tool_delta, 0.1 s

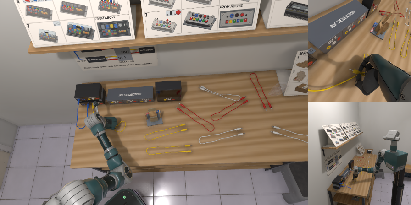R -409 1230 434, -41 90 13, 91 38 18, 0, tips 18 35 106, 20 56 108, 7 45 63, -10 43 56, -22 42 51. Base. Camera 1276, -9 91 42, 100 10 0

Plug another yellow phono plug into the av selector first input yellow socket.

R521516504500506515500t501512494i501489493m500500500r499500500l501500501 B500500500
